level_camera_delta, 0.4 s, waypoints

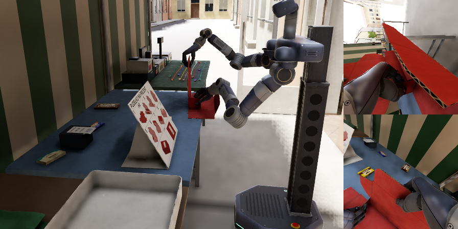R 107 339 2021, 0 97 -26, -99 -3 -12, 0, tips 16 42 124, 21 55 125, 5 52 124, -12 48 121, -28 50 109. L 157 552 1905, -75 65 12, -16 0 -99, 1, tips 16 -34 124, 21 -50 124, 5 -49 126, -13 -48 122, -27 -49 109. Base. Camera 1398, 0 31 95, 100 1 0

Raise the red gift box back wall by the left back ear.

R498506499500499499500t502530484i499481491m500493496r500496498l500500500 L502501499501498499534t499519500i500479502m499479501r500471501l499476500 B500500500
